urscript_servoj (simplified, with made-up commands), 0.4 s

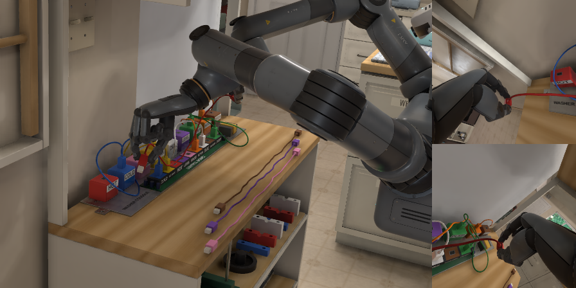R joints 134 42 -115 89 -96 101 -76, 567 -128 156, 11 -41 -91, 60 -70 39, 2, tips 15 32 123, 24 57 124, 6 44 64, -13 41 57. L joints 130 91 -114 110 -115 92 -103, 536 367 151, 5 33 -94, -69 -67 -27, 3, tips 15 -32 123, 24 -58 125, 6 -45 64, -14 -43 57. Torso joints 455. Base. Camera -56 1365 607, 38 -86 -34, -90 -43 8
right: servoj([2.3407, 0.7350, -2.0081, 1.5592, -1.6722, 1.7571, -1.3315])
right: rq_move(249)
right: set_thumb([0.015, 0.032, 0.123])
right: set_index([0.024, 0.057, 0.124])
right: set_middle([0.006, 0.044, 0.064])
right: set_ring([-0.013, 0.041, 0.057])
left: servoj([2.2703, 1.5922, -1.9963, 1.9217, -2.0061, 1.6001, -1.7920])
left: rq_move(248)
left: set_thumb([0.015, -0.032, 0.123])
left: set_index([0.024, -0.058, 0.125])
left: set_middle([0.006, -0.045, 0.064])
left: set_ring([-0.014, -0.043, 0.057])
set_torso([0.455])
set_base([0.000, 0.000, 0.0000])

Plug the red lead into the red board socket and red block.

right: servoj([2.2765, 0.5763, -1.9201, 1.2846, -1.5801, 1.7946, -0.9439])
right: rq_move(255)
right: set_thumb([0.019, 0.051, 0.117])
right: set_index([0.022, 0.038, 0.116])
right: set_middle([0.006, 0.045, 0.064])
right: set_ring([-0.013, 0.042, 0.057])
left: servoj([2.2694, 1.6387, -2.0020, 1.8030, -1.8922, 1.4657, -1.5500])
left: rq_move(255)
left: set_thumb([0.019, -0.051, 0.117])
left: set_index([0.022, -0.038, 0.116])
left: set_ring([-0.013, -0.043, 0.056])
set_base([0.000, 0.000, 0.0005])
